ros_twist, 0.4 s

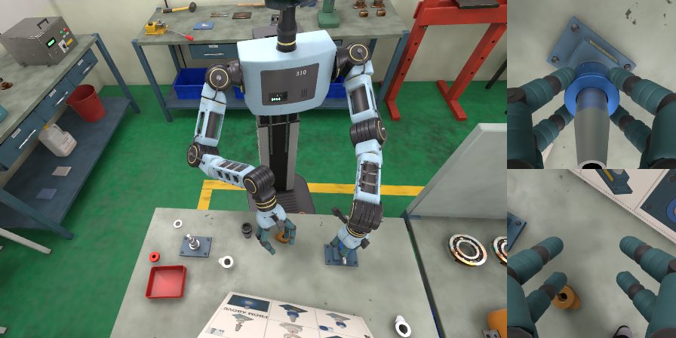R 583 -124 162, 52 17 -84, 31 -95 0, 47, tips 19 -32 131, 19 32 131, -19 32 131, -19 -32 131. L 604 94 96, 0 0 -100, -39 92 0, 25, tips 20 21 130, 19 -21 131, -19 -21 131, -19 22 130. Base. Camera 870 -186 923, -61 2 -79, 13 99 -7

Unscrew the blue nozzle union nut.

right_twist: {linear: {x: 0.000, y: 0.000, z: 0.000}, angular: {x: 0.00, y: 0.00, z: 0.00}}
right_gripper: {position: 0.047}
right_thumb: {thumb_x: 0.000, thumb_y: 0.000, thumb_z: 0.000}
right_index: {index_x: 0.000, index_y: 0.000, index_z: 0.000}
right_middle: {middle_x: 0.000, middle_y: 0.000, middle_z: 0.000}
right_ring: {ring_x: 0.000, ring_y: 0.000, ring_z: 0.000}
left_twist: {linear: {x: 0.000, y: 0.001, z: 0.001}, angular: {x: -0.02, y: -0.01, z: 1.95}}
left_gripper: {position: 0.010}
left_thumb: {thumb_x: 0.000, thumb_y: 0.000, thumb_z: 0.000}
left_index: {index_x: 0.000, index_y: 0.000, index_z: 0.000}
left_middle: {middle_x: 0.000, middle_y: 0.000, middle_z: 0.000}
left_ring: {ring_x: 0.000, ring_y: 0.000, ring_z: 0.000}
cmd_vel: {linear: {x: 0.000, y: 0.000}, angular: {z: 0.000}}
